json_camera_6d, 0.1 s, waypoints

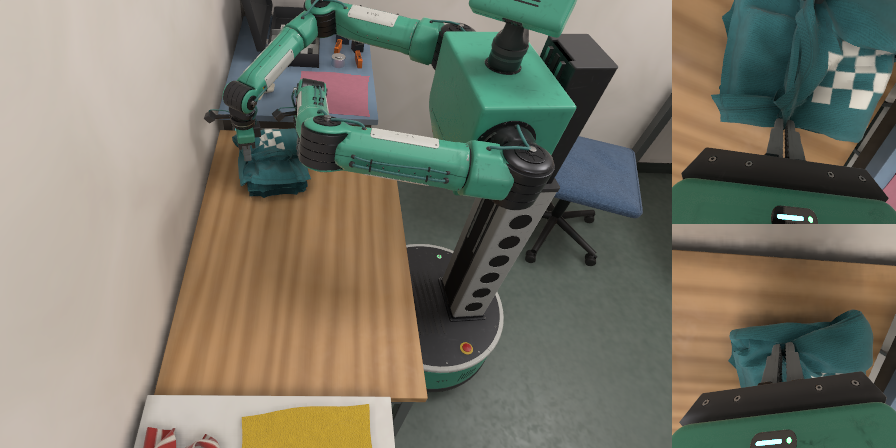R -269 -209 1363, -7 63 78, -24 -77 60, 7. L -112 -229 1397, -21 65 73, -24 -76 60, 4. Base. Camera 999, 5 -65 -76
{"right": {"position": [-0.269, -0.209, 1.363], "rotation": [-0.968, 0.148, -0.201, -0.240, -0.766, 0.596], "gripper": 0.007}, "left": {"position": [-0.112, -0.229, 1.397], "rotation": [-0.948, 0.049, -0.315, -0.239, -0.762, 0.602], "gripper": 0.004}, "base": [0.000, 0.000, 0.000]}

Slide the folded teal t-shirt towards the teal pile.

{"right": {"position": [-0.271, -0.212, 1.363], "rotation": [-0.968, 0.148, -0.200, -0.240, -0.775, 0.585], "gripper": 0.007}, "left": {"position": [-0.111, -0.232, 1.396], "rotation": [-0.948, 0.052, -0.313, -0.239, -0.767, 0.596], "gripper": 0.000}, "base": [0.000, -0.001, 0.000]}
